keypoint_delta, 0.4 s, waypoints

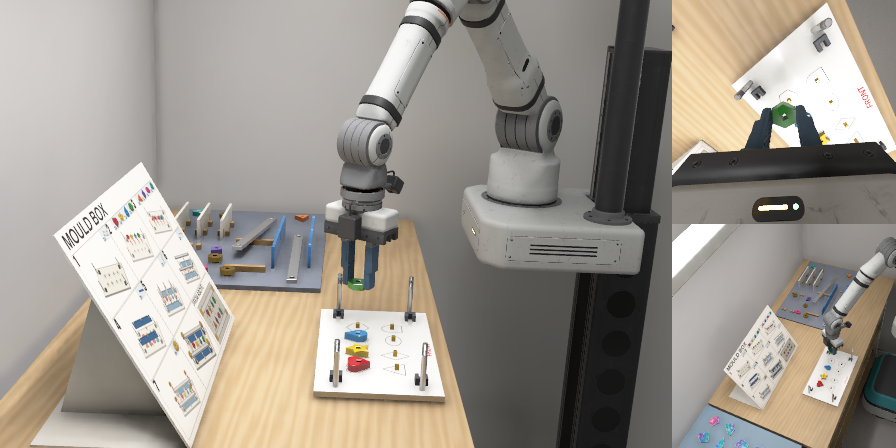R 53 445 1288, 0 100 1, 83 0 -55, 29. Base. Camera 537, 1 27 96, 100 -4 0

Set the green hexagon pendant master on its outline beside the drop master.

R502551490523499481476499514 B500500500
